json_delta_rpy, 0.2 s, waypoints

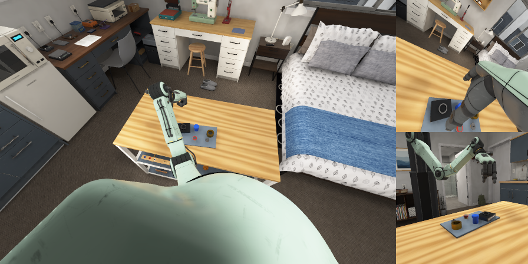R 537 473 236, 0 0 -100, 100 0 0, 81, tips 20 -13 147, 20 121 150, 8 53 94, -14 48 80. Camera 102 57 884, 46 28 -84, 53 -85 1

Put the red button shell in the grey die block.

{"arm": {"position": {"x": -0.2, "y": -1.9, "z": -1.2}, "rotation": {"roll": -0.1, "pitch": 0.1, "yaw": -0.5}, "grip": 0.68, "thumb": {"thumb_x": 0.0, "thumb_y": 3.0, "thumb_z": 1.0}, "index": {"index_x": 0.0, "index_y": -3.0, "index_z": 0.0}, "middle": {"middle_x": -0.1, "middle_y": 0.1, "middle_z": -4.7}, "ring": {"ring_x": -0.1, "ring_y": 0.0, "ring_z": -0.5}}}
